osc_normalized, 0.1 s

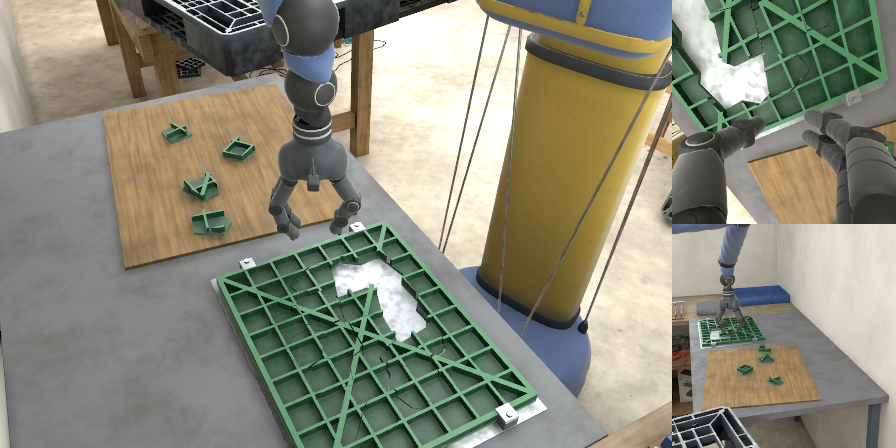R 674 -126 88, 1 1 -100, 66 -75 0, 50, tips 0 -37 177, 15 35 178, -15 36 178. Base. Camera 1216 430 754, -55 -52 -65, -68 73 0

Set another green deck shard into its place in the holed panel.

[-0.019, -0.149, 0.000, 0.003, -0.002, -0.170, 0.34, 0.000, 0.000, 0.000, 0.000, 0.000, 0.000, 0.000, 0.000, 0.000, 0.000, 0.000, 0.000]
